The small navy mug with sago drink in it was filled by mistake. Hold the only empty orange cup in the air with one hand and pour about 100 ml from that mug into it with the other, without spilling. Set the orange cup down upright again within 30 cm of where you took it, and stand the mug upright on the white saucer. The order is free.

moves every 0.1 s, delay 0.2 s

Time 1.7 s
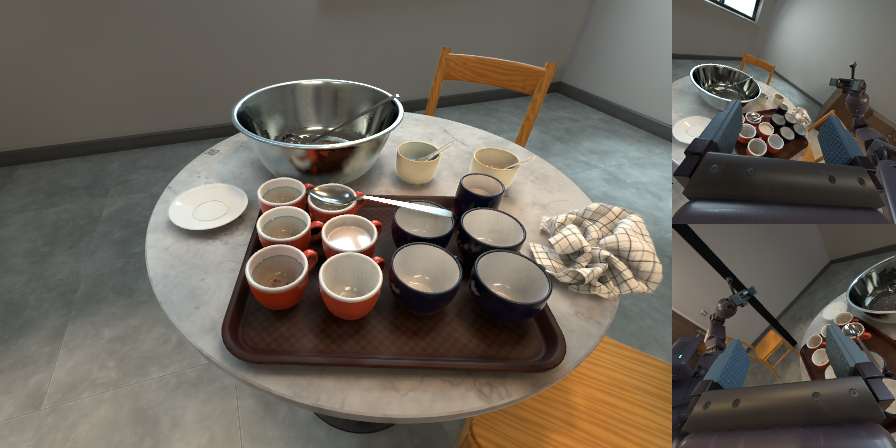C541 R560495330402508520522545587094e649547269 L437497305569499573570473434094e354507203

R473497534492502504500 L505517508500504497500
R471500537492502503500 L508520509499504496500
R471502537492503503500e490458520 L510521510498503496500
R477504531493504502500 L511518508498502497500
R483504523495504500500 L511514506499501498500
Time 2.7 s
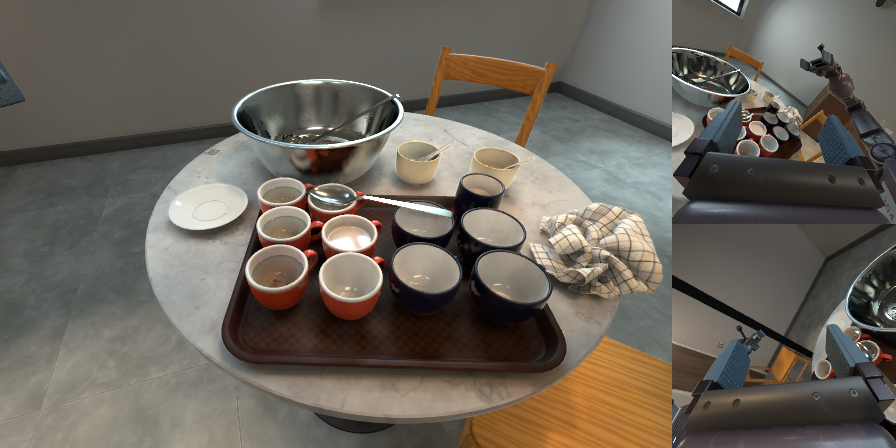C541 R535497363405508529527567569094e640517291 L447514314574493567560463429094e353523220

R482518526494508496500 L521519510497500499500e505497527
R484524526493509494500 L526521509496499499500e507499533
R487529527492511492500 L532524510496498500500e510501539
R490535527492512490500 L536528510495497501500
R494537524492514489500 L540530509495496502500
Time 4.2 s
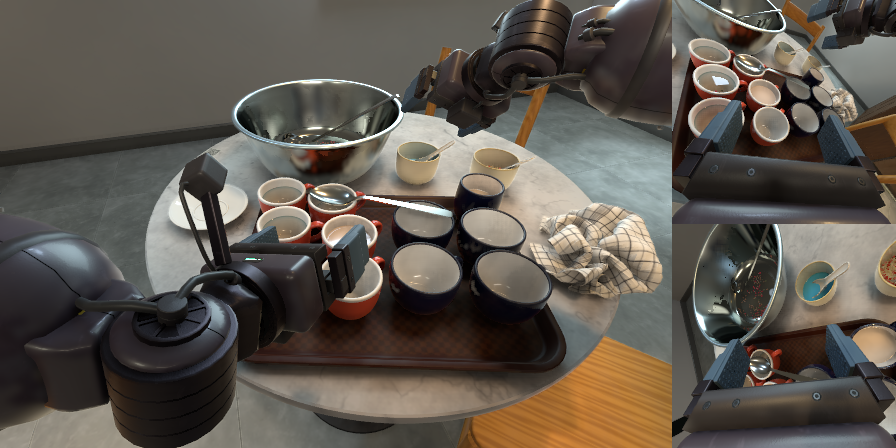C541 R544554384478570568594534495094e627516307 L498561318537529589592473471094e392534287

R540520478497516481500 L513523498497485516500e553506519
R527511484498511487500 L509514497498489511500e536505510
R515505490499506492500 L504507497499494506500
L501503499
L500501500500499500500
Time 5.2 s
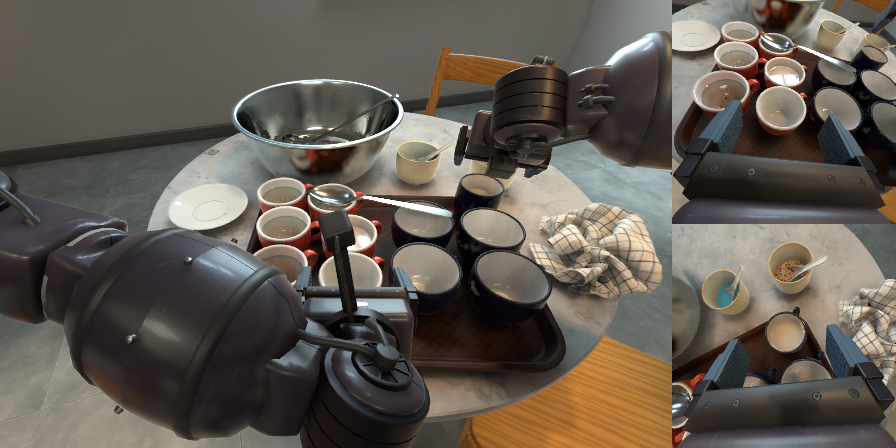C541 R565566374524572565594500465094e629516304 L507574318500539592600500500094e425541301

R502514507499495500500 L500521502
R503520511499494500500 L500529504
R503525513499493500500 L500531509
R502527513499493501500 L500527516
R502524509500495501500 L500517519
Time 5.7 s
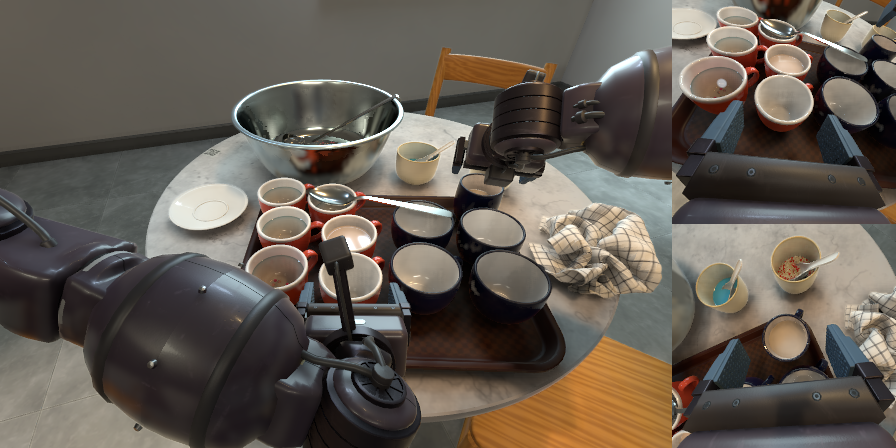C541 R566575378519573566596499473094e629519305 L507585320500539592600500500091e425547300

R502521506500497500500 L500509520
R501517503 L500504519
R501514502 L500503516
R500510501 L500502511
R500506500 L500501507
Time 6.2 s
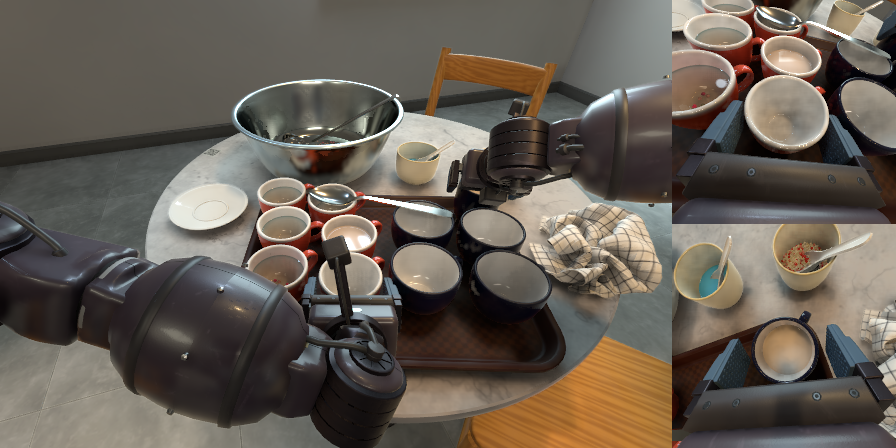C541 R567584381515573566598500478094e629522305 L507591329500539592600500500091e424548299

L500500503
hold
hold
R500500501500500500460 L500500500500500500460
R500500501500500500460 L500500500500500500460
R500500500500500500460 L500500500500500500460
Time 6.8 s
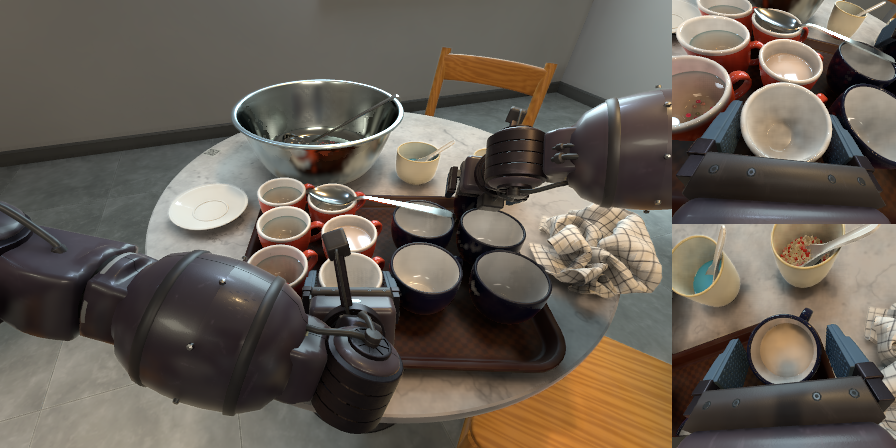C541 R567587381515573566598500478094e628524306 L507591331500539592600500499091e424548299

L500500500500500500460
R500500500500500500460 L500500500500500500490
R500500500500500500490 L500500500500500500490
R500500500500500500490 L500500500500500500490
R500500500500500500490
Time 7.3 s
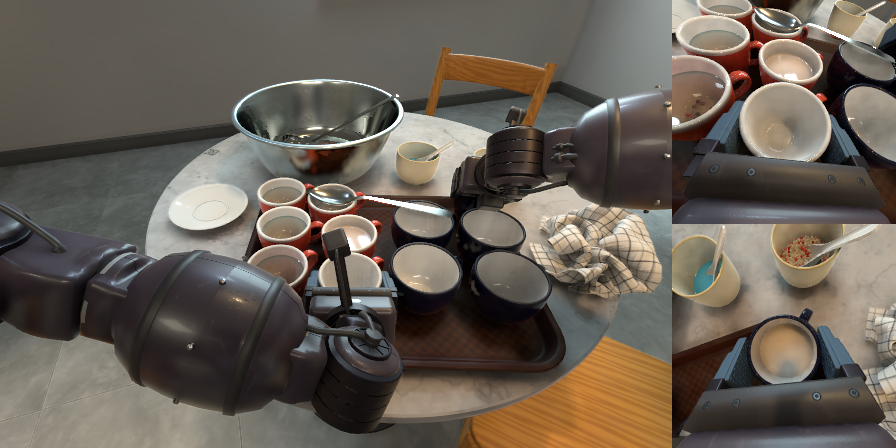C541 R567587381515573566598500478075e628524306 L507591331500539592600500499085e424548299

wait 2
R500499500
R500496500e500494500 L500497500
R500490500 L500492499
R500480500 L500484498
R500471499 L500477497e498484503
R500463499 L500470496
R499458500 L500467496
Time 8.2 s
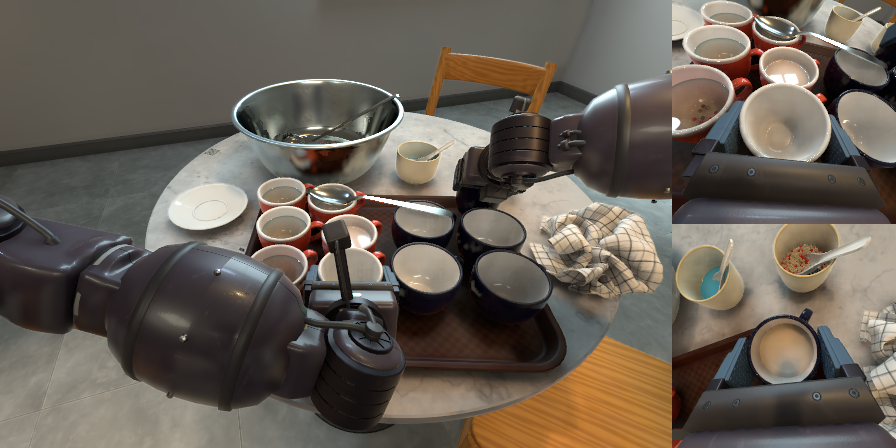C541 R567580381515573566598500478075e629520305 L507585331501539592600500499087e423544300

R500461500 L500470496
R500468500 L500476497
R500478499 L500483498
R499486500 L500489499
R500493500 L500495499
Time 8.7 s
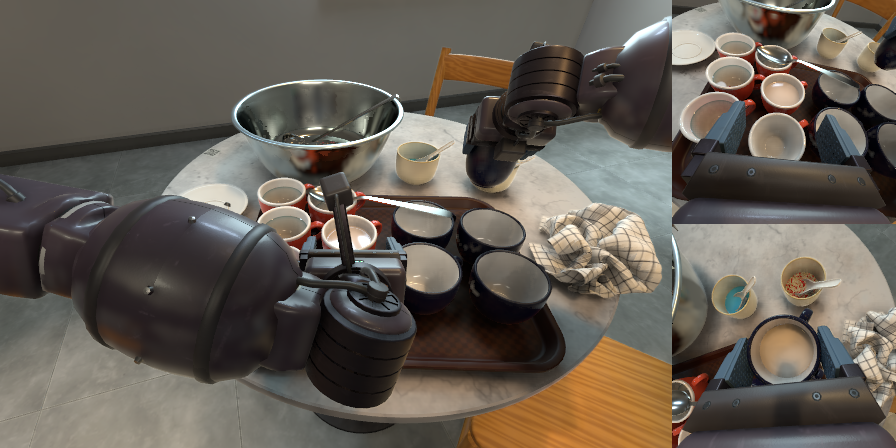C541 R567563381515573566598500478075e630514303 L507572329501539592600500499087e422537301

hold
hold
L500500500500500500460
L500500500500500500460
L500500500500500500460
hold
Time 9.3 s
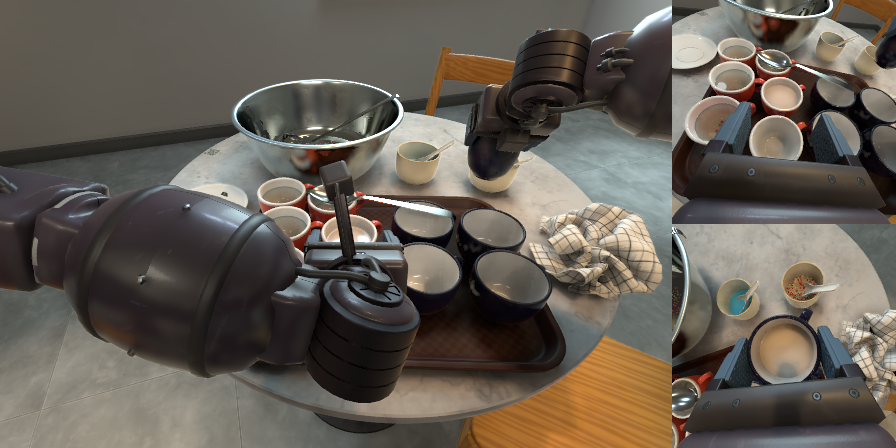C541 R567560381515573566598500478075e631513302 L507570329500539592600500499075e422535301

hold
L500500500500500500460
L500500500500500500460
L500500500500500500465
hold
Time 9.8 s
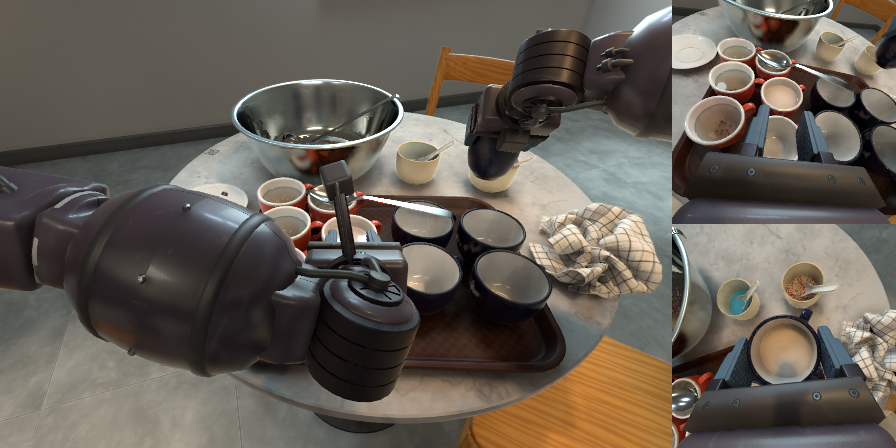C541 R567560381515573566598500478075e631513302 L507570329500539592600500499035e422535301

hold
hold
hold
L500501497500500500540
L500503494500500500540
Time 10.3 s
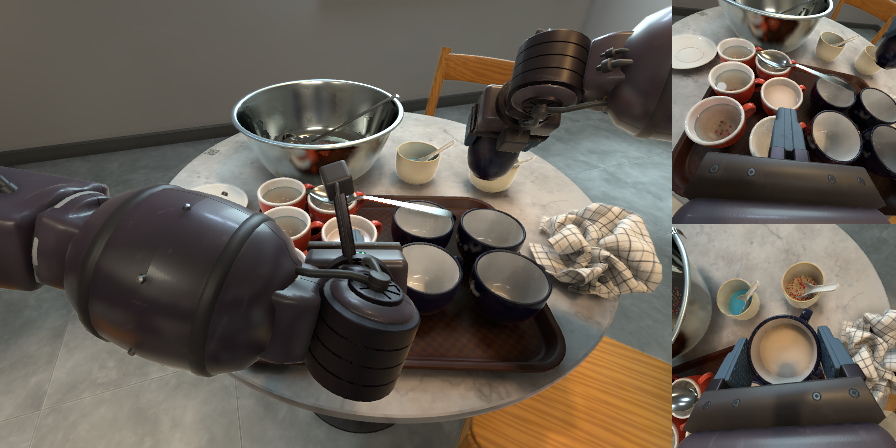C541 R567560381515573566598500478075e631513302 L507570329500539592600500499000e422535301

L500506489500500500540
L500509485500500500540
L500510482500500500540
L500509483500500500540
L500507487500500500540
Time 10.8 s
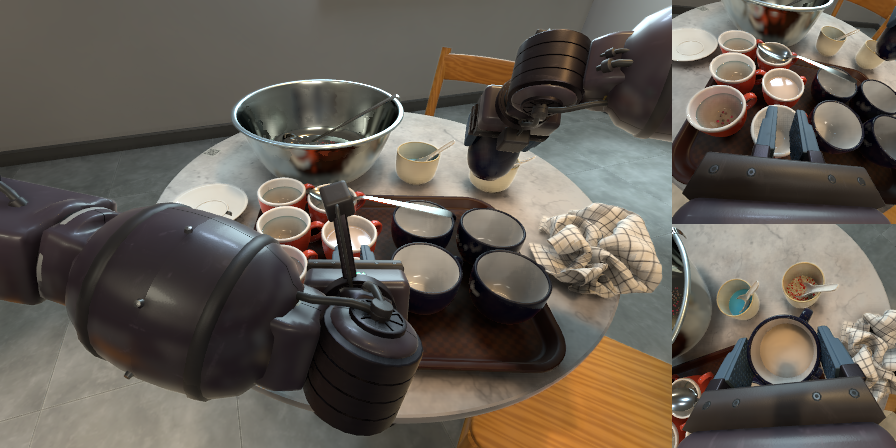C541 R567560381515573566598500478075e631513302 L507573323500539592600500499034e424539301

L500505491500500500540
L500503496500500500532
hold
hold
hold
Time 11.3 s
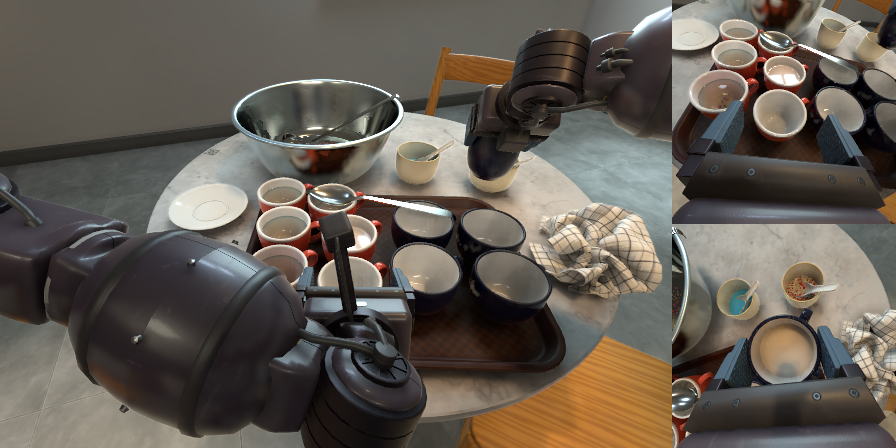C541 R567560381515573566598500478075e631513302 L507576319501539592600500499094e425541301

L499503499500501500497
L498509498500502500500
L498519496500504500500
L498526497500505500500
L498528503500506500500
L499526510500505500500
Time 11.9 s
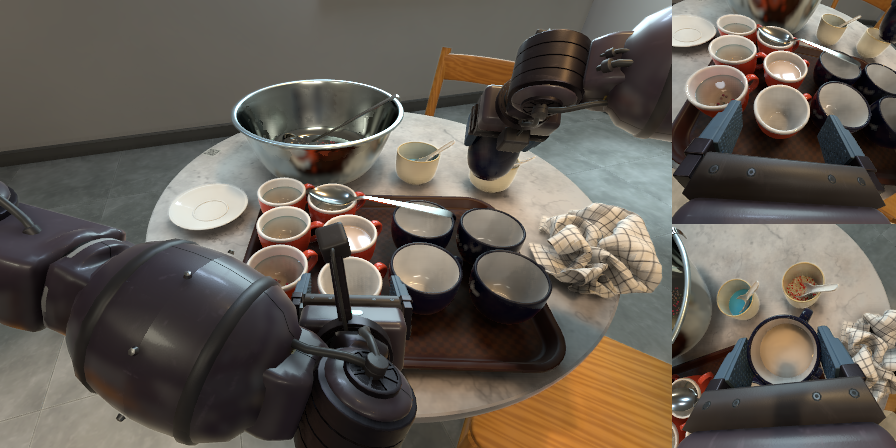C541 R567560381515573566598500478075e631513302 L506581318504539592600500495092e423544300

L500517516500503500500
L501509518e498497500
L502503518e500494501
L502502515e500496501
L501501510
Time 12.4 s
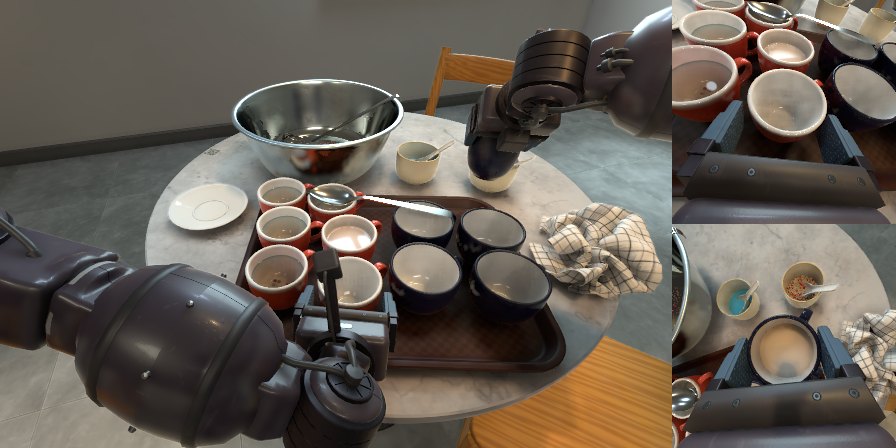C541 R567560381515573566598500478075e631513302 L506590324510539592599500489091e421546299

L500501506
hold
hold
L500500500500500500460
L500500500500500500460
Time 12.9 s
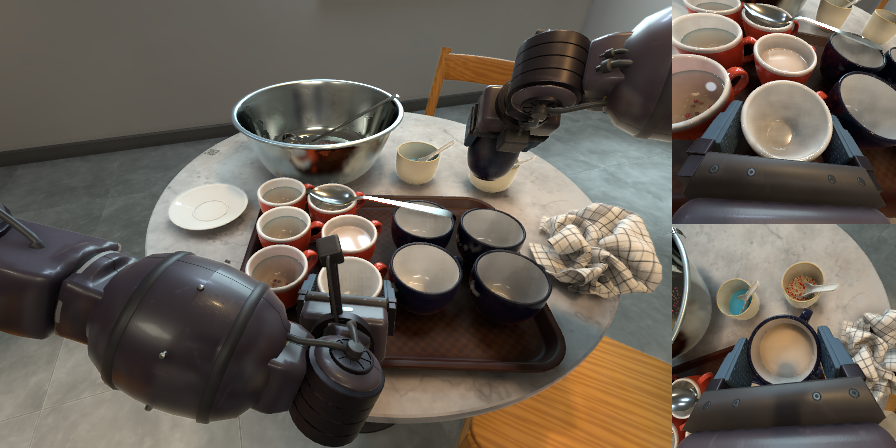C541 R567561381515573566598500478075e631513302 L507591329510539592599500489091e421545299

L500500500500500500460
hold
hold
L500500500500500500490
L500500500500500500490
L500500500500500500490
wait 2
L500499500
L500496499
L500492499
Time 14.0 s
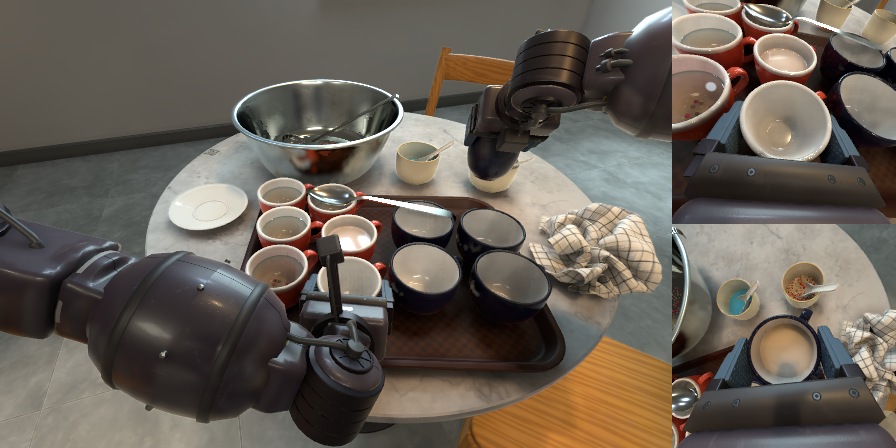C541 R567561381515573566598500478075e631513302 L507591329510539592599500489085e421545299

L500484498
R500498499 L500478497
L500470496
L500466496
L500467496
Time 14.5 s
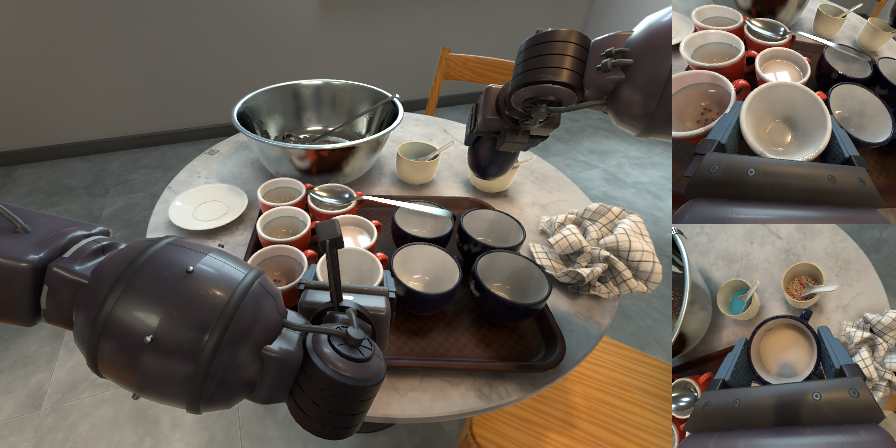C541 R567560381515573566598500478075e631513302 L506582328510539591599500489085e420540300

L499474497
L500482498e499487502
L500489498e500491501
L500494499e500495501
hold
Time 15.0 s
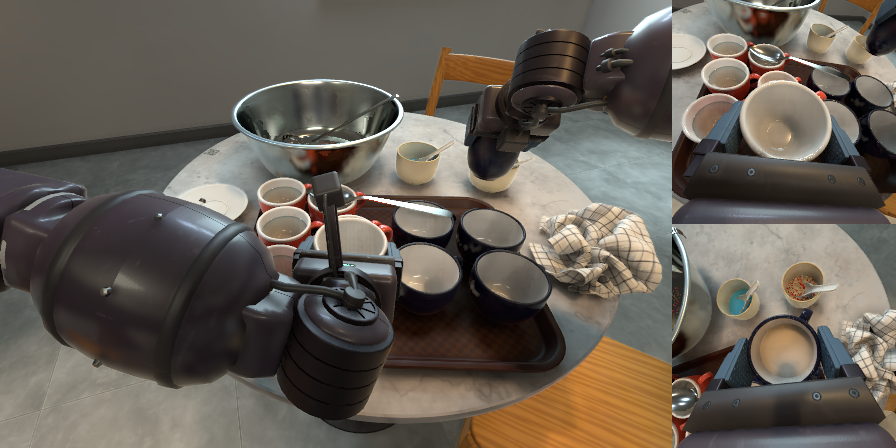C541 R567561381515573566598500478075e631513302 L506571326510539591599500489085e419533300

hold
hold
R495497499500497500500 L499499500
R489496497500493499500 L497498500
R479495495499487499500 L494498500
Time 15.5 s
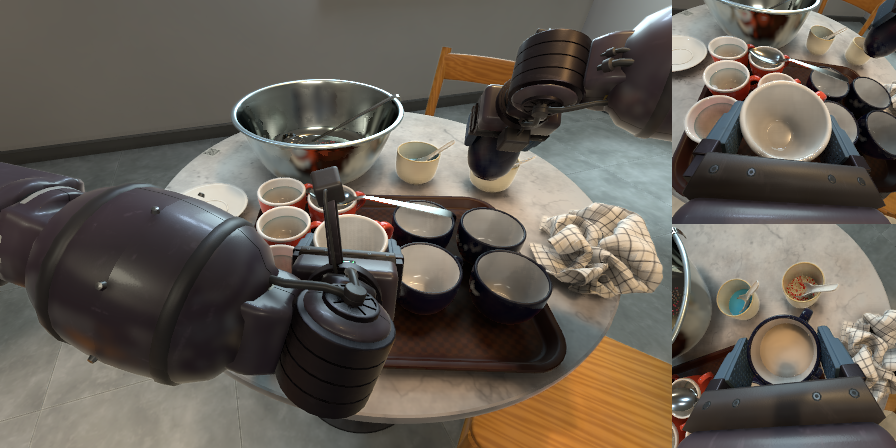C541 R566560381514573566598500480075e631513302 L506570326510539592599500489085e419532301

R470494494498481498500 L491497501
R462492492498477498500 L488496501
R458492491498474498500 L485495502
R457491490497473498500 L482494503
R457490490497473497500e488499512 L479494503
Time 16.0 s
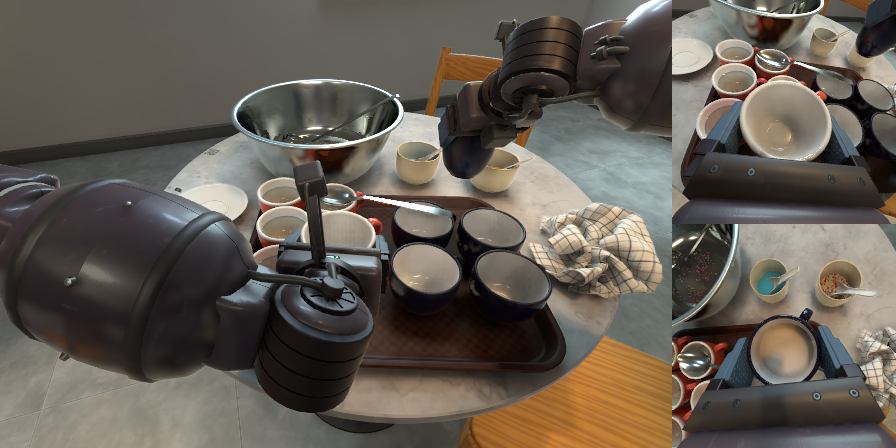C541 R552558378496575566600497509075e629514304 L502569327510539592599500489085e415531299

R457490490498473497500e486497513 L478494504500499499500
R458491490498473498500 L477495505
R459492489497473498500 L477495506
R458492489497473498500 L477496506
R458491489497473498500 L477496506501499500500
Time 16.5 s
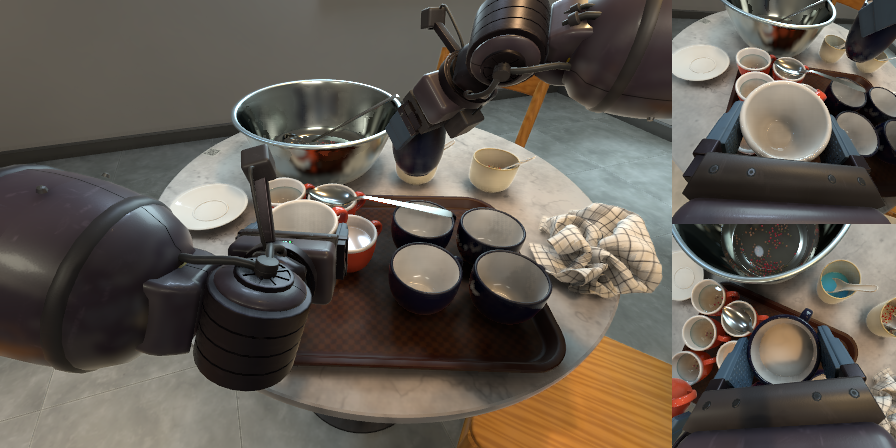C541 R530553373469579553583495556075e623514310 L491566329509539592600499490085e403527295

R459491488498473497500 L477496507
R460490488498473497500 L477496508
R459490489498473497500 L476497509
R460492489498473497500e468502519 L476497509500499500500e481490486
R462493489498473497500e466501518 L476498510
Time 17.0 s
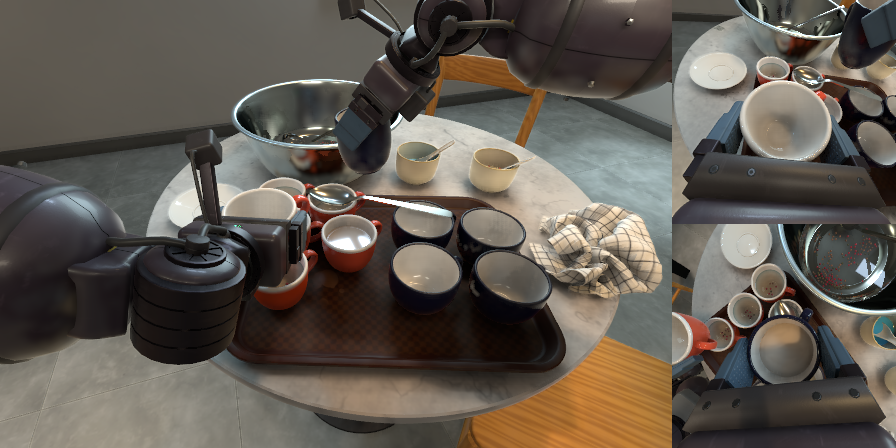C541 R508549367452583529546495589075e611517319 L478564333508538592600500491085e392524288

R464492490499473496500 L477498510
R465492491499474495500 L477499510
R466494491500474493500 L477500511500499500500
R468495492501474493500 L477500511
R469495493502474492500 L478499511
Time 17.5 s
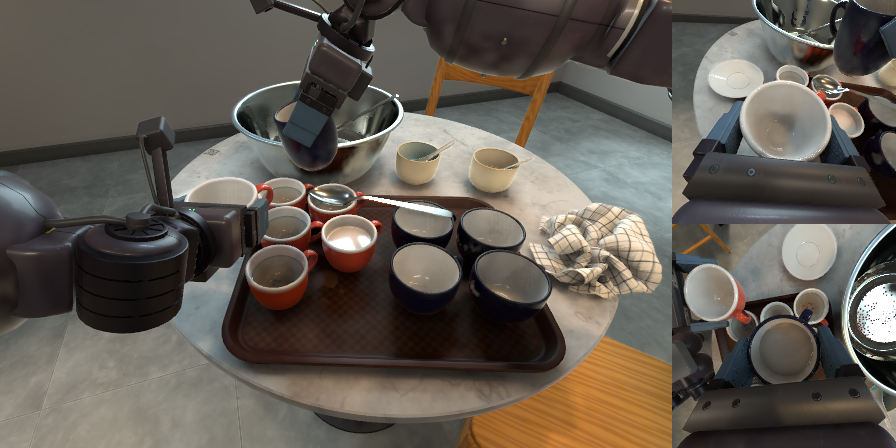C541 R488546362451587502498497600075e592518329 L466564338508539592600500492085e382520280

R471495494503475491500 L478498510
R473496495503475491500 L480499509500499500500
R475498497504476490500 L483499508
R478498498504477491500 L487499506
R480497497504480492500 L489499505
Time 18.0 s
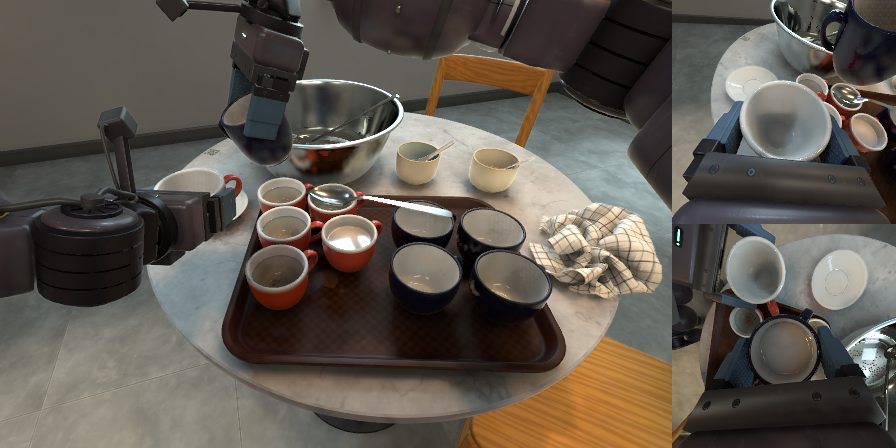C541 R472544359468594486453497588075e569517334 L455564344506539592600500493085e375518273

R487497498503486494500 L493499503
R492499499502491496500 L496499502
R497499500501496498500
hold
hold
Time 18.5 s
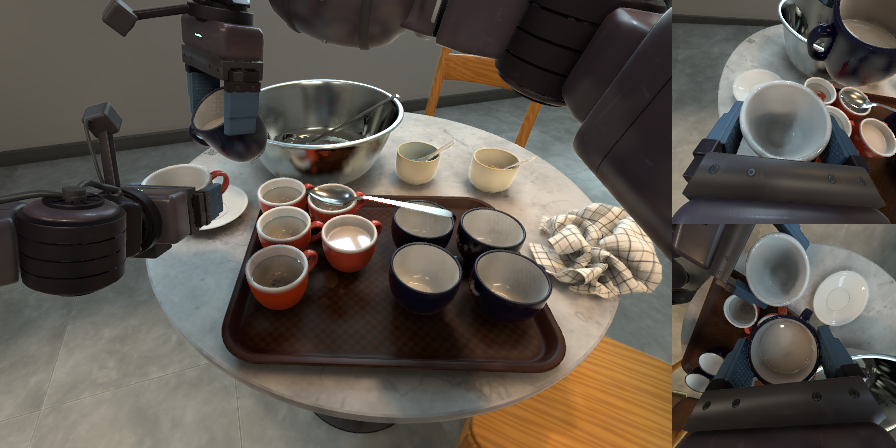C541 R464544358484597484430500571075e551514334 L451564346506539592600500493085e373518269

hold
R500499500
hold
hold
hold
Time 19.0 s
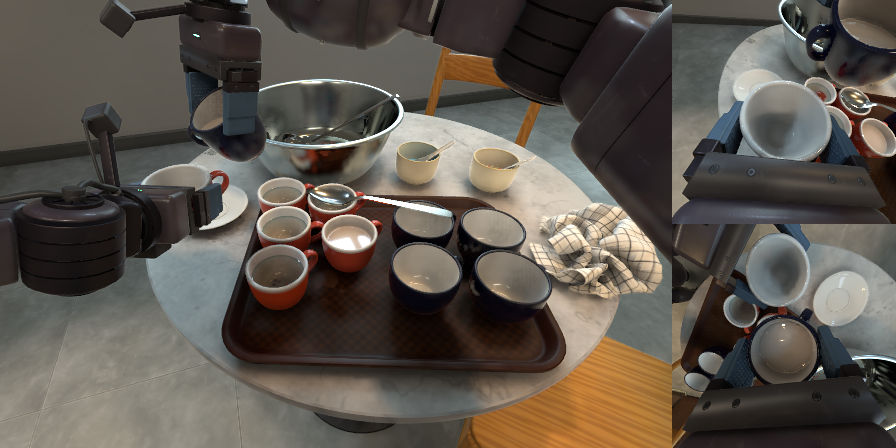C541 R464544358484597484430500571075e551513334 L451564346506539592600500493085e373518269

hold
hold
hold
hold
hold
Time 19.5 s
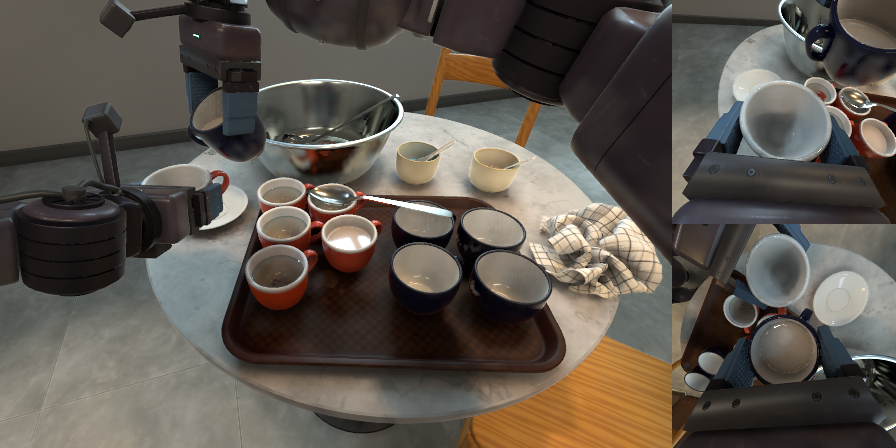C541 R464544358484597484430500571075e551513334 L451564346506539592600500493085e373518270

hold
hold
R496499496504499496500 L500499498499499501500
R492500491507499493500 L499499498498499502500
R486499486511500490500 L498498498498500503500
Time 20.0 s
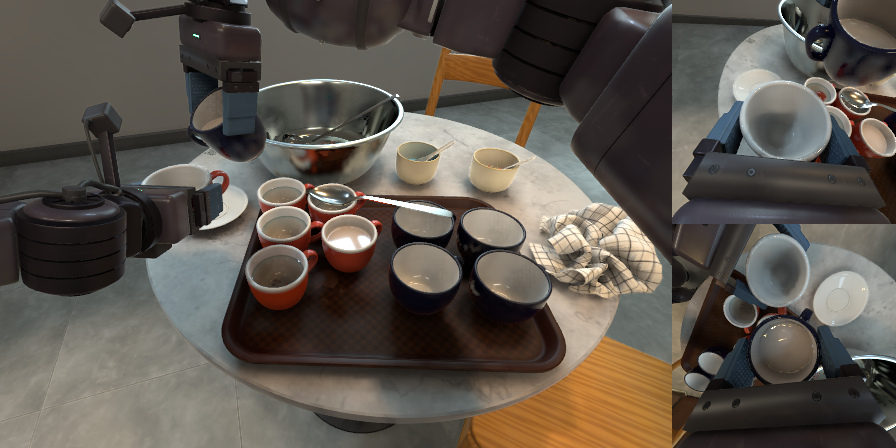C541 R464544358484598485430500571075e551513334 L451564346506539592600500494085e373518270

R485499485512500489500 L498499498497500503500
R488499488511500488500 L499499498497500503500
R493500493510500490500 L500500499497500502500
R497499497508500492500
R499499499506500494500 L500499500500500501500
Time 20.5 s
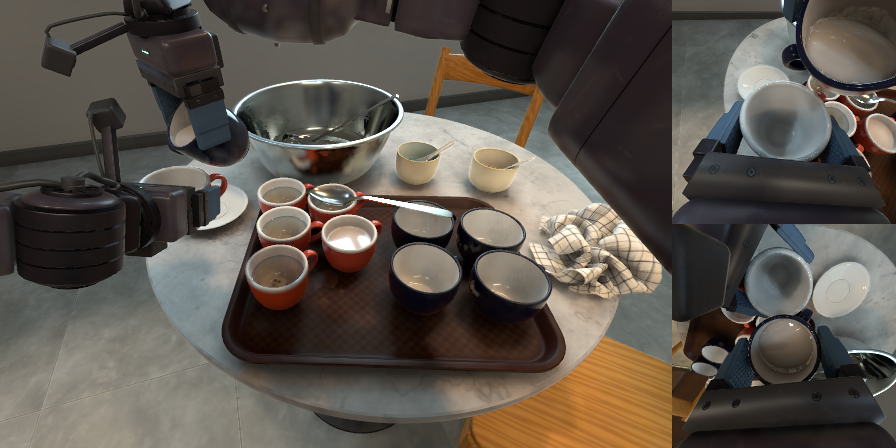C541 R458545352505600505430500571075e540507331 L450564345503544590600505494085e374515270

R500499499505500495500
R501499500505500495500
R501499500505500495500
R500499500505500496500
R500499500504500496500e495493497
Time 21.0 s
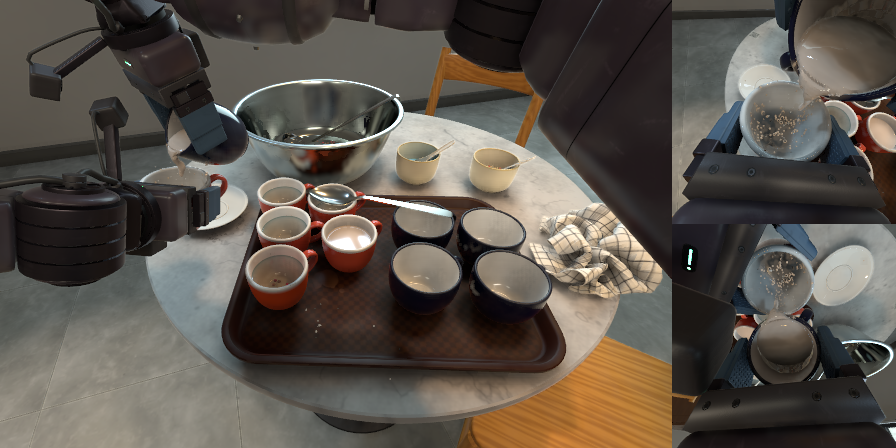C541 R458545351514598514429500571075e537505330 L450564345503545589600506494085e374515270

R501498500504500496500
R500498500504500496500 L500499500501500499500
R499498499504500497500 L501499500502500497500
R499497499503500497500 L501499500503500497500
R499496498503500496500e494490496 L501499500504500497500
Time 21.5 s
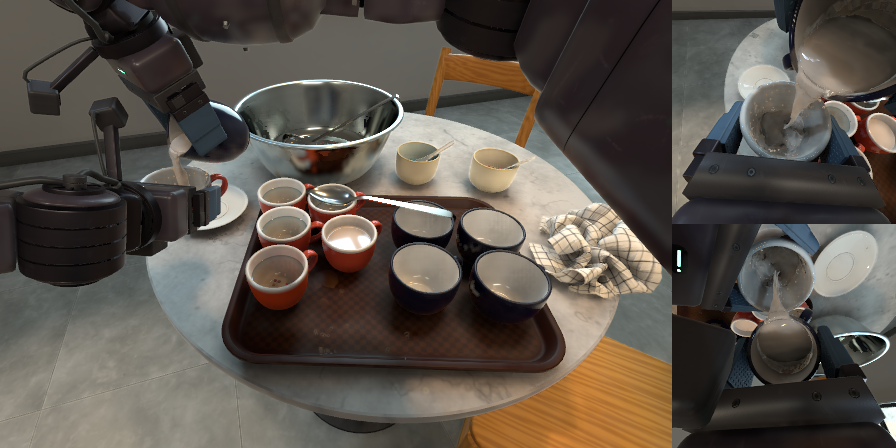C541 R458545352521596521429500571075e534503329 L450564346503544590600505494085e374515270

R499496498504500496500e493486495 L501499500504500496500e499504499
R498497498505500496500e493487494 L500499500504500496500
R499497498504500496500 L501498501504500496500
R499497498504500495500 L502499501505500496500
R499497499505500495500e491492495 L502500501505500495500
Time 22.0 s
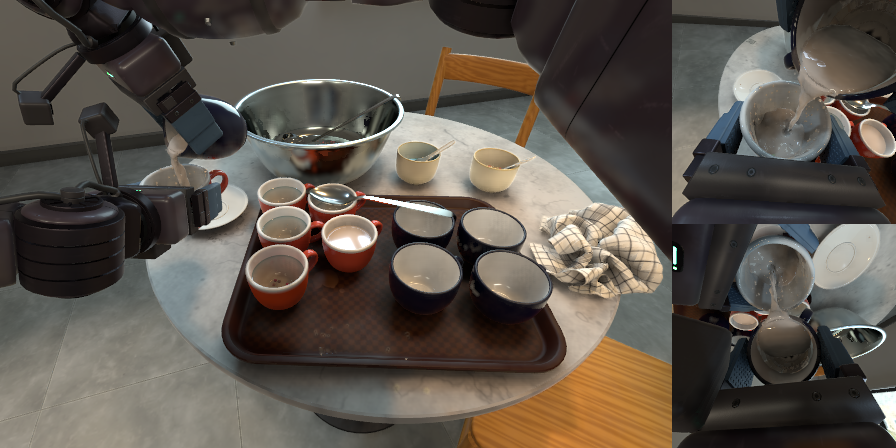C541 R457544351527592528429500571075e530497327 L451563346506537593600498494085e373518269

R498497499505500495500 L501500501505500495500
R498496498505500495500e490488492 L501497500505500495500
R499496497506500495500e489488492 L501497500506500495500
R499496497506500494500e489490492 L502498501506500494500
R498497498506500494500e489494493 L502501501505500494500
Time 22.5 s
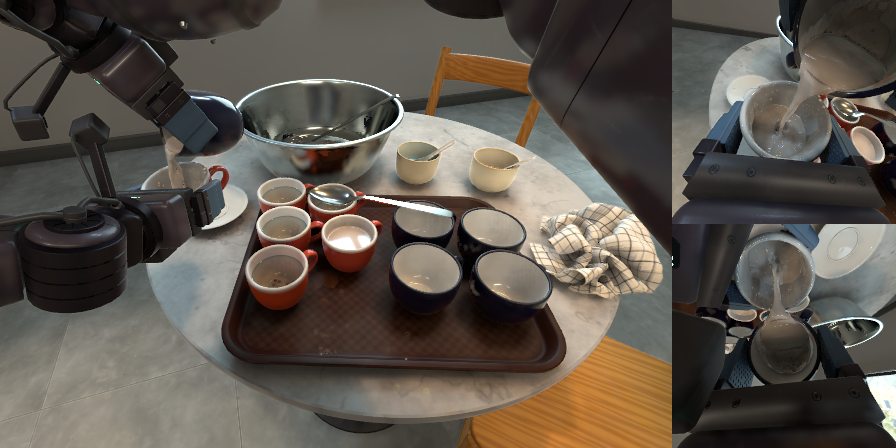C541 R456543350535587536429500571075e526493323 L451563347509527596599489494085e372523269

R498496499506500494500 L501499501504500496500
R498493497506500494500e489490491 L500498500503500498500
R499494497505500495500e490488491
R499497499e493490493
R500499500501500499500e497494496
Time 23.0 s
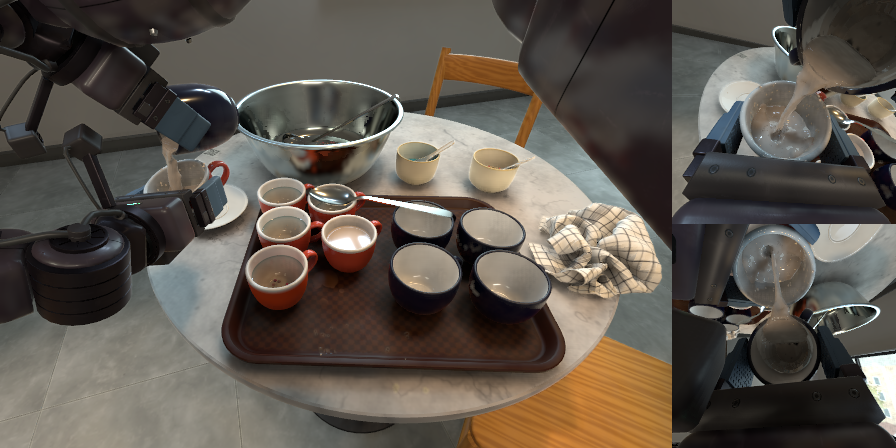C541 R455541349543579543429500571075e521490320 L452563347511521597598483493085e371526268

R500498499500500500500 L501498499
R500502499496500504500
R501505501492500508500
R502504502489500511500 L500500500498500502500
R501501500488500513500 L499499499497500503500
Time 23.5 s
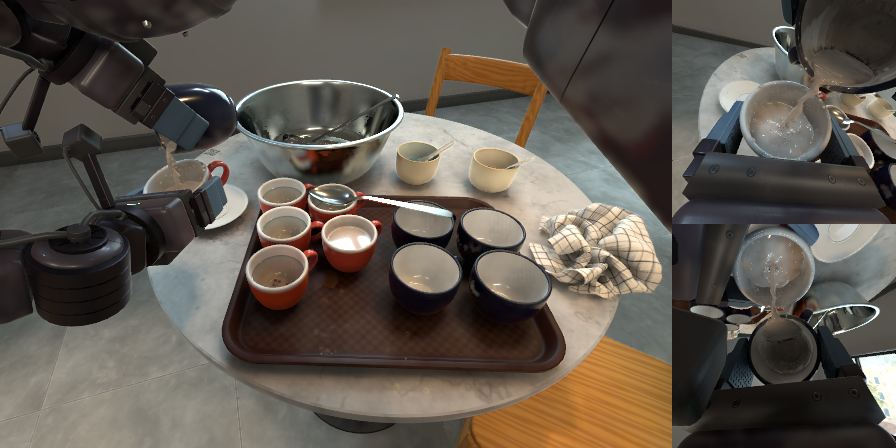C541 R455541349541581541429500571075e520487319 L452563347511521597598483493085e372526268

R501500500487500513500 L499498498496500504500
R503500502487500513500 L499500498495500505500
R504501504487500513500 L499500499495500506500
R506500505487500514500 L499499499495500505500
R508501507487500513500 L499499498495500505500
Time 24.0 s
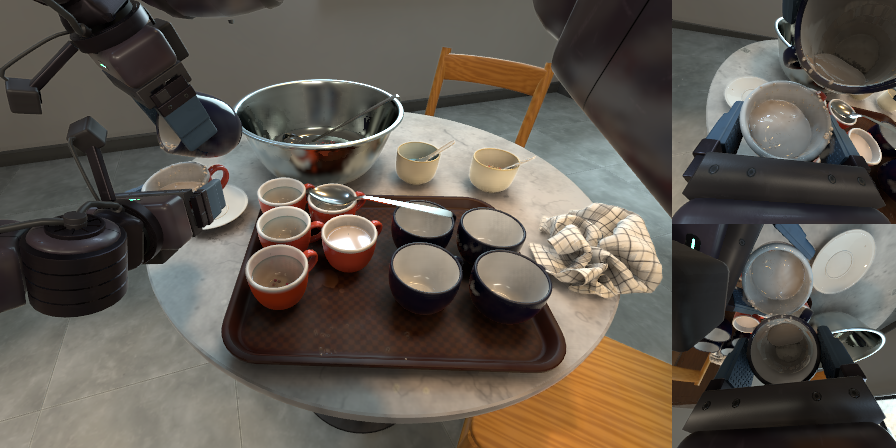C541 R456542350518597518429500571075e533492326 L451563346509530595599491494085e372522268

R510502509487500513500 L499499498495500505500
R509503509488500512500 L499500499496500505500
R508502508490500510500e520518508 L499499499497500504500
R505500504494500506500e511512505 L499499499498500502500
hold
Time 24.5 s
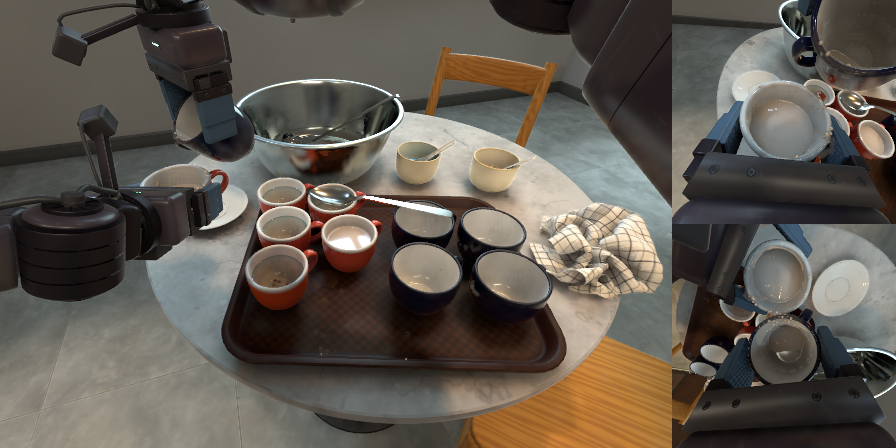C541 R460544354497600498430500571075e544498330 L451564346506537593600499494085e373519269

L500498500
hold
hold
R500500500
R500499500
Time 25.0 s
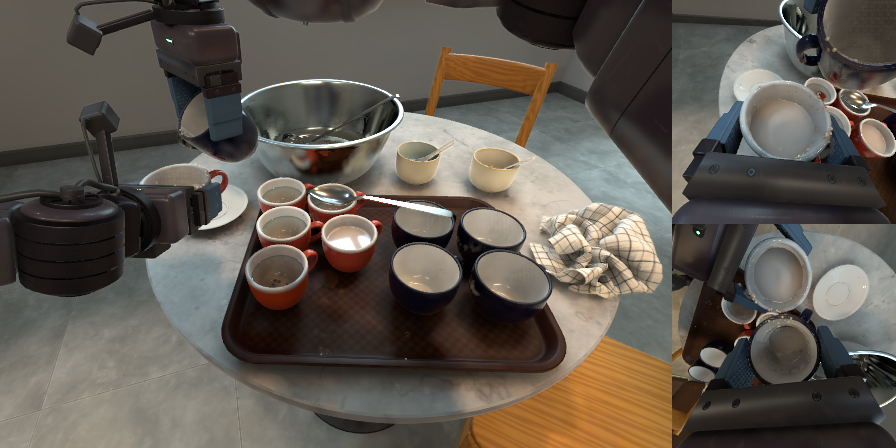C541 R461544355494600494430500571075e547501331 L451563346506539592600499494085e373518269

L499499499
hold
hold
hold
hold
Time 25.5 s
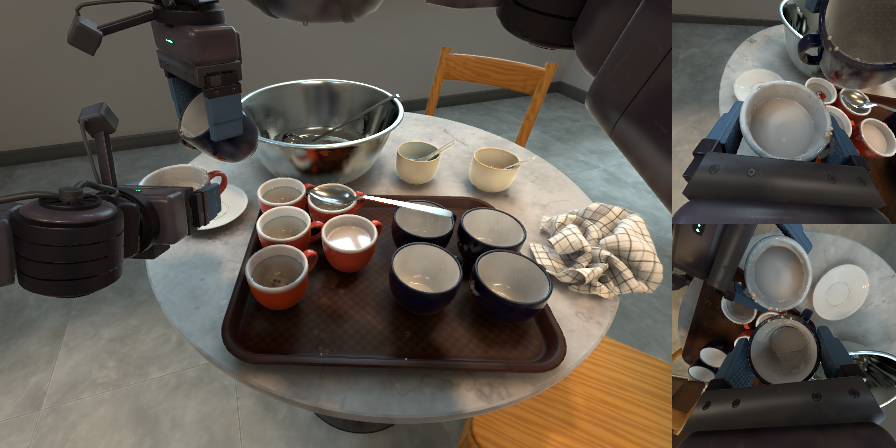C541 R461544355494600494430500571075e547501331 L450564346506539592600499494085e373518269

R499499502499502502500 L504499499
R497500505498505504500 L510499497
R494502510495510508500 L519500494
R491503514493513512500 L526500492500501500500e516502517
R490503518492516515500 L536500489e523503524
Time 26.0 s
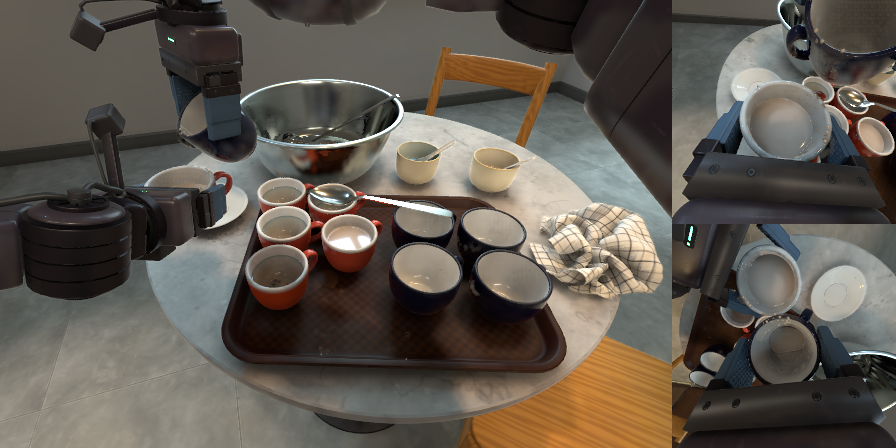C541 R460544356489599492433499575075e547502332 L453564345506539592600499494085e374518270

R489503519492518517500 L544500486501501501500
R488504520492520517500 L549502484500502501500
R487505522492521517500 L550502485500502500500
R486506522493521516500 L550501485
R485509523494522515500 L550501485500501500500e545509528
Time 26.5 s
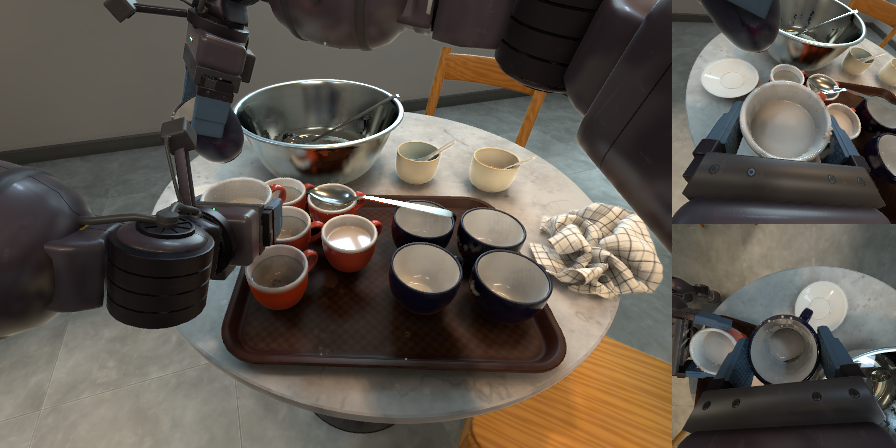C541 R454547366459590486461496592075e550510333 L474565338507539592600500492085e386521283

R482514523496524512500 L549503485500502500500e546508525
R481518524498525510500 L547505485
R479522524500526508500 L541512487
R479526523501526506500 L532519490500501500500
R481533519501523504500 L519526494
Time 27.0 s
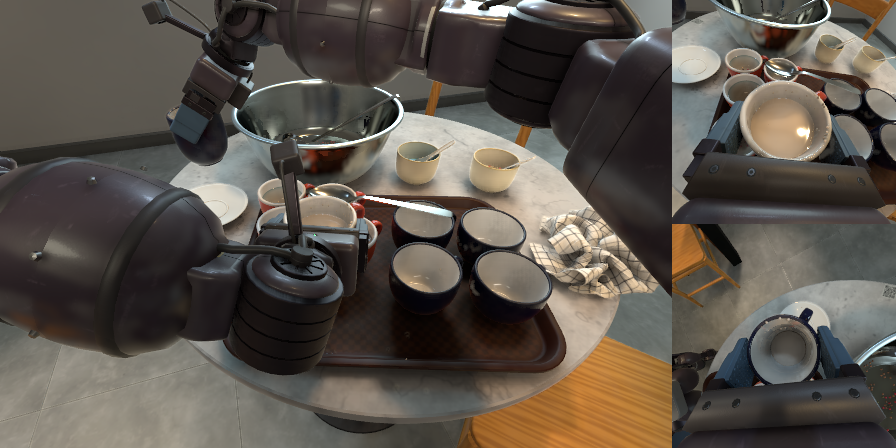C541 R444555380436577506508500600075e549520334 L502568330509539592599500490085e413529299

R485538514501517503500 L508528497
R492538509501511502500 L502526499
R496533505500506501500 L500521499
R499522501 L500513499
R500513499 L500507499
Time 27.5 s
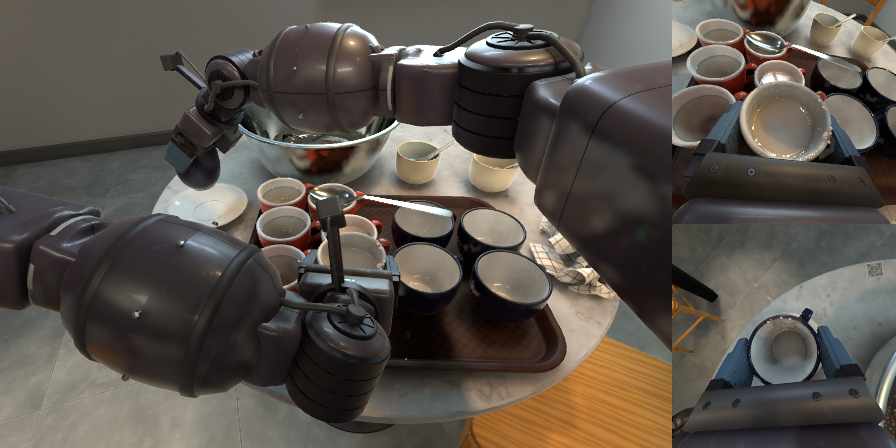C541 R438574387436573524535500594075e542528333 L507581329510539591599500489085e420539300

R500506499e499500499 L500502499
hold
hold
hold
R500501500 L500501500
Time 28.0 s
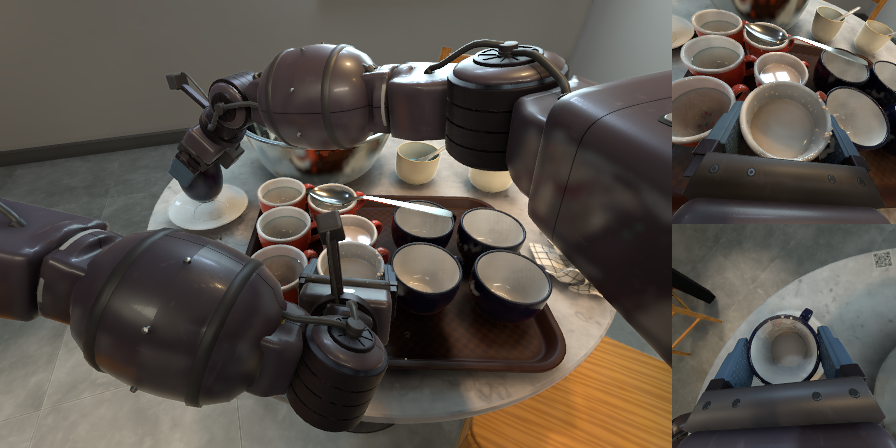C541 R438578387437573524536500593075e541529333 L507584329510539591599500489085e420541300

R500503500 L500503500501500500500
R500507500 L500507500
R501511500501500501500 L500510500
R500514500 L500513499e502505500
R501514500 L500512499
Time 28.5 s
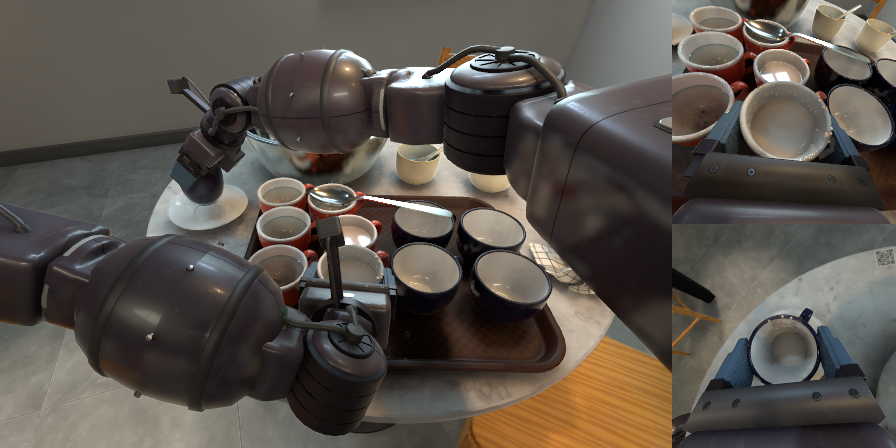C541 R438580387436573524536500593075e541530333 L507586329510539592599500489085e420542299

R500510500 L500509500
R500507500 L500507500
R500504500 L500504500
R500504500500500500519 L500502499500501500510
L500503499500501500505
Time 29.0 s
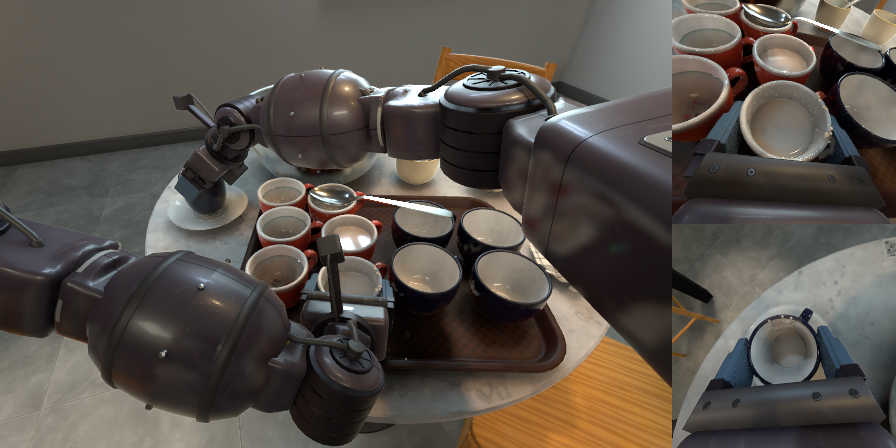C541 R438586387436573525536500593075e540534332 L507591329510539592599500489085e421545299

hold
hold
hold
hold
L500497500
